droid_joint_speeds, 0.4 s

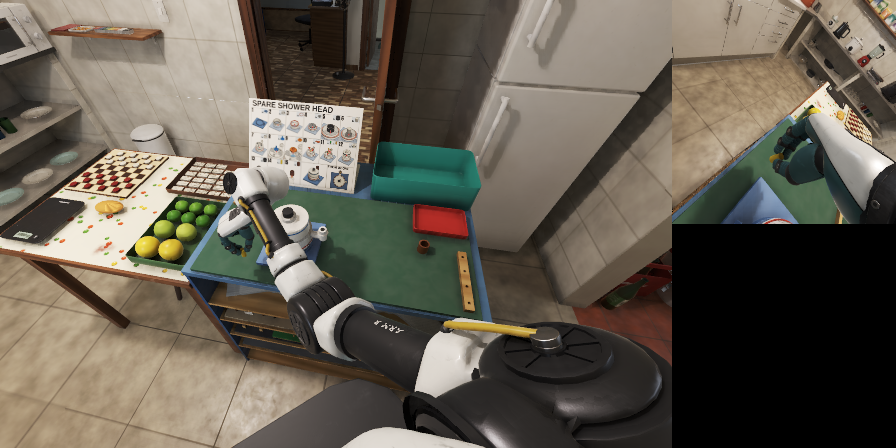R joints 41 -11 68 24 -91 -59, 582 -42 112, 1 0 -100, 35 94 0, 5, tips 16 35 124, 24 56 125, 7 54 125, -10 40 60, -21 40 55. Torso joints 439. Base. Camera 63 -40 701, 59 -33 -73, -48 -87 0

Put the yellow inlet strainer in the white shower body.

[-0.05, 0.34, 0.58, 0.31, -0.42, 0.28, 1.00, 0.000, 0.005, -0.002, -0.001, -0.003, 0.000, -0.002, -0.003, 0.001, 0.000, 0.003, -0.005, -0.001, 0.004, -0.006, 0.000, 0.000, 0.000, 0.000]
